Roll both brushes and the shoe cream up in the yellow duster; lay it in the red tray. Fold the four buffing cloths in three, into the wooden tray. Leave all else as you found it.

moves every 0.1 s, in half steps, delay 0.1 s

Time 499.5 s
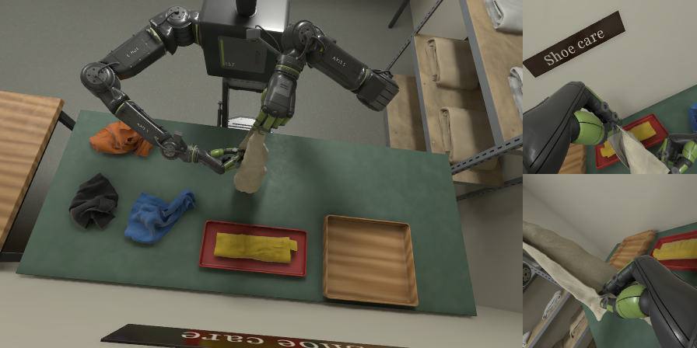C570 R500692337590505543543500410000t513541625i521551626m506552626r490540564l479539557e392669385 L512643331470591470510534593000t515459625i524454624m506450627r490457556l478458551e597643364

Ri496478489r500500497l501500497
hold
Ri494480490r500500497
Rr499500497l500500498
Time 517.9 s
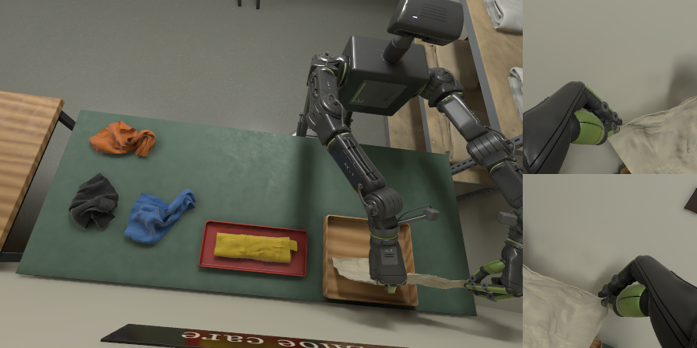C570 R597668239531588463490465407000t513543625i524549625m506552626r490543556l478542551e561652350 L650666233462588470511536593000t515459625i524454624m506450627r490457556l478458551e696667333

hold
hold
hold
hold
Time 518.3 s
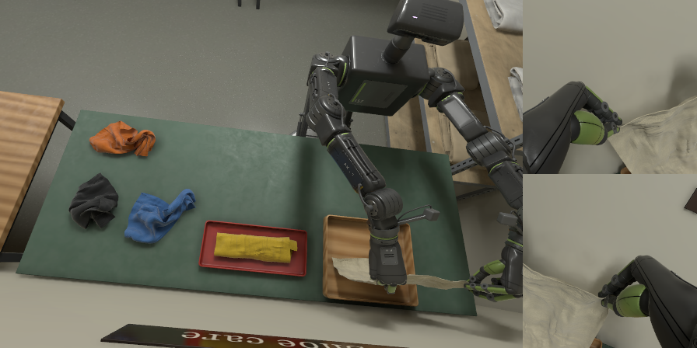C570 R597668239531588463489465407000t513543625i524549625m506552626r490543556l478542551e561652350 L650666233462588470511536593000t515459625i524454624m506450627r490457556l478458551e696667333

R499506498497500499500 L499506498497500502500
R498516494494500502500e504508495 L498516494494500502500
R496528488491500501500e501512494 L498526487491500501500
R499532484488500501500 L497532482488500501500
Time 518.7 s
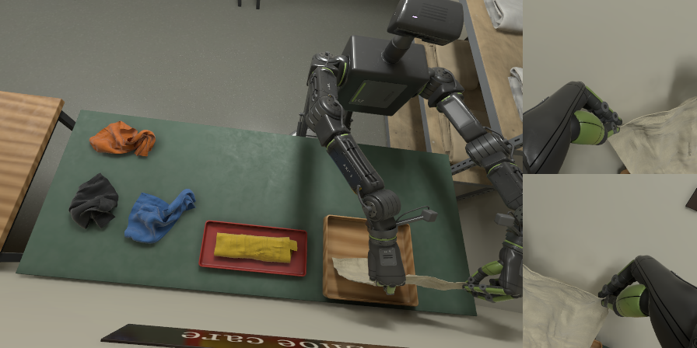C570 R597671237530587461490462408000t513543625i524549625m506552626r490543556l478542551e560653350 L650669231462587468510539592000t515458625i524454624m506450627r490457556l478458551e697670333

R497536482488500501500 L496536481488500501500
R495536482488500501500 L495536482488500501500
R495536482490500502500 L495536482490500502500
R497536482491502501500 L497536482490500502500
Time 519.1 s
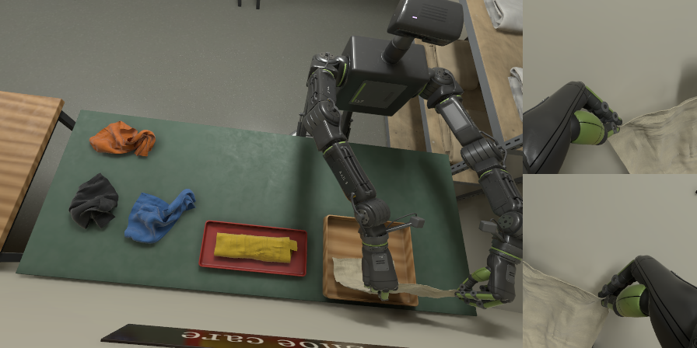C570 R596679232530583454490454412000t513543625i524549625m506552626r490543556l478542551e560659348 L649677226461583461510546588000t515458625i524454624m506450627r490457556l478458551e698677332

R499536484491502501500 L497536482491498501500
R499536484491500501500 L497534482491498501500
R497530485491500501500 L496528483493500500500
R496524488493500500500 L498526487493500500500
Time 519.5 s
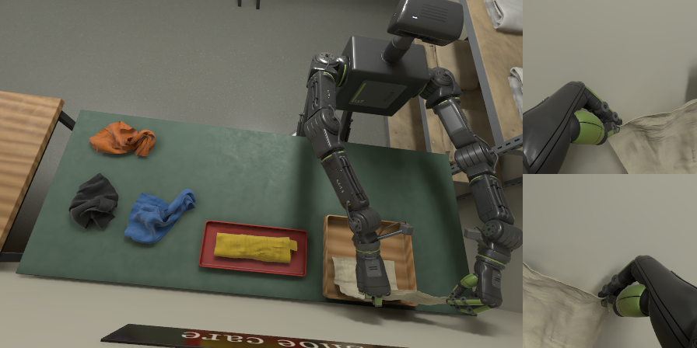C570 R596687227529581448490449415000t513543625i524549625m506552626r490543556l478542551e563665345 L649685221460580455509552585000t515458625i524454624m506450627r490457556l478458551e695682331

R498518494496500501500 L497518492
R499514498497500499500 L498512497496500501500
R499506503497500499500 L498504501
hold
